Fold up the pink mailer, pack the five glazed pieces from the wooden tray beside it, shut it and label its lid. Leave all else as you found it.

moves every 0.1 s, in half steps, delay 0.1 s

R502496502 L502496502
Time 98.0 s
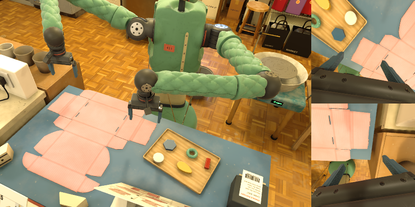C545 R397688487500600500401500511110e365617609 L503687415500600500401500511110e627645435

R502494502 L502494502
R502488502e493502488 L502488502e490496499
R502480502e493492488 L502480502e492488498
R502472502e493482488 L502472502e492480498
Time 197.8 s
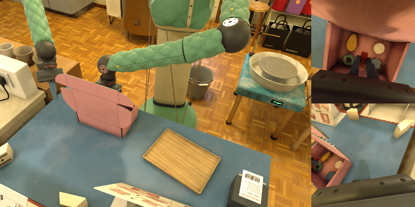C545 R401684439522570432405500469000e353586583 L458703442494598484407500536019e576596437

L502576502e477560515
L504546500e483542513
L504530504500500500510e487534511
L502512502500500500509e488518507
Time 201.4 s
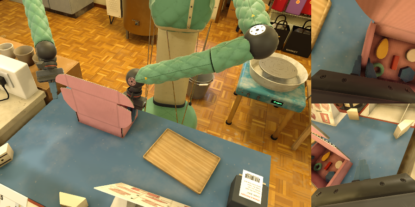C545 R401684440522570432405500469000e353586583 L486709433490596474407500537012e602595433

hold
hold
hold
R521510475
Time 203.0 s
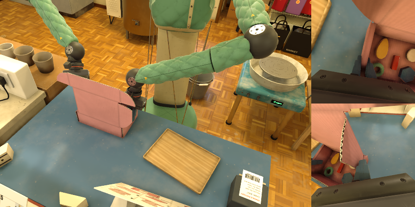C545 R426687443504571430400500495000e354593570 L486709433490596474407500537012e602595433

R542496458498554500500e518542385
R530498454500550502500
R520498455500542502500
R510498459500528500500
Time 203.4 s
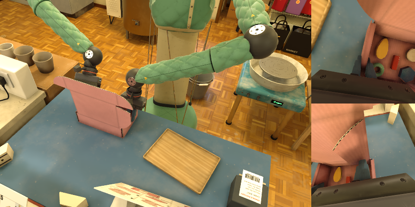C545 R433687433477571433406500533000e358600549 L486709433490596474407500537012e601595433

R500496466500514500500
R499496478
hold
R505496518500494500500
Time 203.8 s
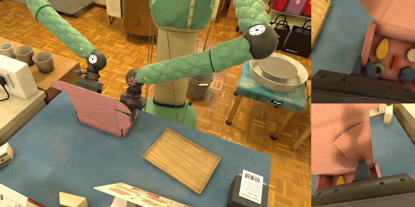C545 R433687430474571434407500537000e360602544 L486709433490596474407500536012e601595433

R508496542500486500500
R495498560500470500500
R479498565502458500500 L502516502500500500510
R485498563514474495500 L502508502
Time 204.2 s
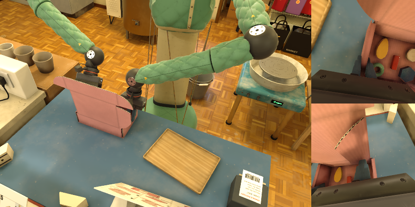C545 R431687441487571431402500518000e355597559 L486709433490596474407501536012e601595433

R509498556530502490517e498478506 L502496500502502502514
R522508547541518488500 L504478496
R522516543545522488528 L504460498500500502500e498476498
R506532536546524490500 L502442504e492466498
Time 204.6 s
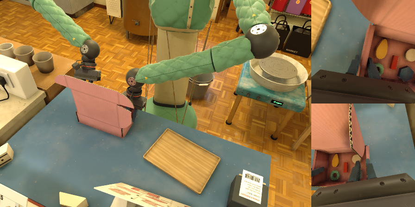C545 R433690451490588453403502526028e355594559 L486705432489596475407500537026e603593432

R493542524544524490500 L500422504498500500493e502456496
R491552512532516492500e510522455 L511414487492514506500e532450494
R496556506e510518461 L524420467483532515482e568454495
R504552502e510518467 L533432440477540521500e586462502
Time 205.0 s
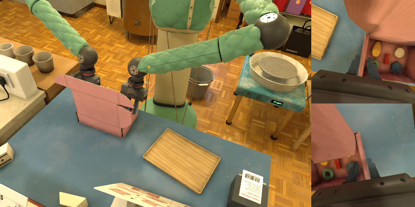C545 R431701454490596474407500537028e357596551 L488688429481593470412498547006e611581432

R506552502500500500472e509524474 L536460426477542523494e588486503
R504532502e505516484 L534480412475544523500e584502506
Re503506490 L527496410475544523500e573516508
R500502502 L510506417475544523500e550528505
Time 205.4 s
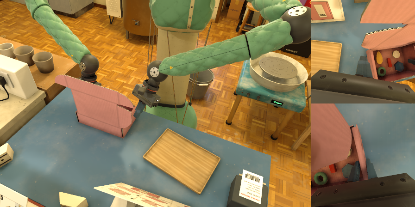C545 R432708454490596474407500537012e358599549 L495684409453580464435496576000e631579434

L490512428477542523500
R500510502 L478516455483532517500
R500520502 L471514477489518511500
R500524502 L476508493494508506500
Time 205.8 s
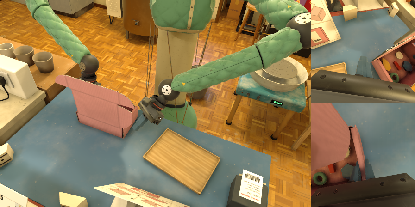C545 R432708454490596474407500537012e358600549 L491686400438571466452499588000e634585434

L490504499498502502500
hold
hold
hold
L502498502
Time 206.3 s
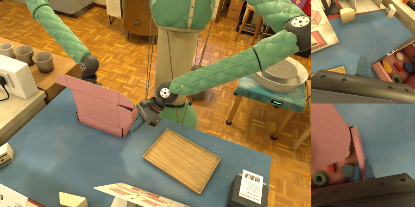C545 R432708454490596474407500537012e358600549 L490687400437570466452500588000e633587434

L500498506
L497498514
L495498526
L502498542
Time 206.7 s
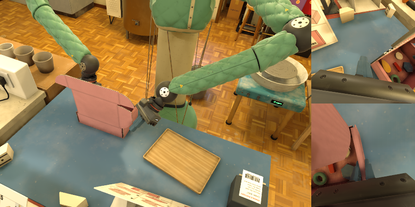C545 R432708454490596474407500537012e358600549 L489687402438570466453500588000e634588434

L509498554e512518503
L503500566e502516502
R500524502 L491500567500494500500e494534502
L475502559500480500500
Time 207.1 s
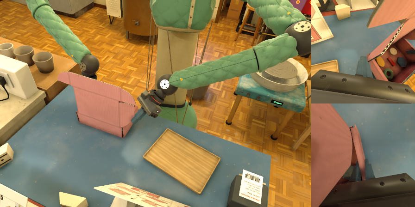C545 R432708454490596474407500537012e358600549 L489687416439570464449500586000e637593435

L462502548502466500500
L452500535502454500500e434574501
L449498519500448500500e412564501
L444498505498446500500e398560503
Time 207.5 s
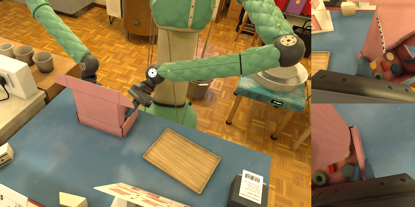C545 R432708454490596474407500537012e358600549 L479687422455571446423500564000e625608436

L448498493498448500500e398550505
L455498484500454500500e406536507
L463498480500462500500
L473496475500478500500
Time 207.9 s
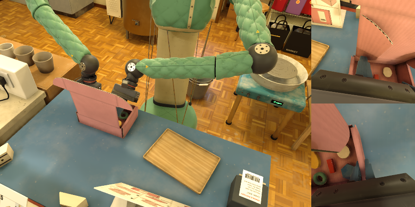C545 R432708454490596474407500537012e358600549 L470687418472571435408500540000e606616436

L483498477
L493498486
L504496504
L517496525498508502500e518494497
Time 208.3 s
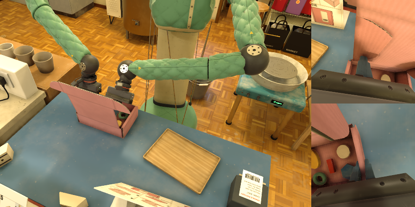C545 R432708454490596474407500537012e358600549 L469687417473571435407500538000e604617437

L536496536498520500500
L558498533500538500500
L573490518500546500500e612460494
L590470497500542500500e622442498
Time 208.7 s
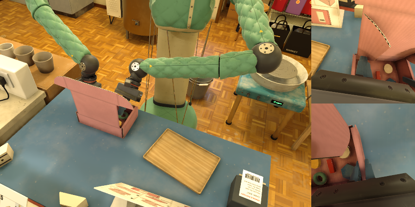C545 R432708454490596474407500537012e358600549 L481686422457570444421500561000e621611436

L579460486500530500500e604442501
L544476490502516500500e550466501
Le510488499
hold
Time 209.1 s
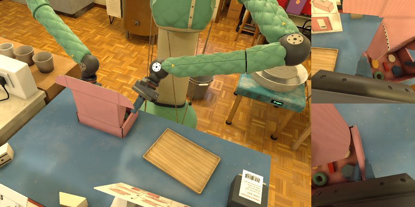C545 R432708454490596474407500537012e358600549 L489682420451571449428500569000e634603436

hold
hold
hold
L506498500
